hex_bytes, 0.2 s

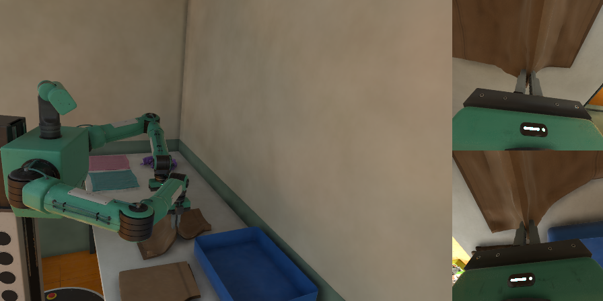R -140 784 1231, 0 100 0, 89 0 46, 8. L -241 784 1426, 0 100 0, -90 0 -45, 8. Base. Camera 889, 3 32 95, 99 -11 0

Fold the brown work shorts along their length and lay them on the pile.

7F58057C9800800800F3A7F57FD7CC800800800EFC800800800
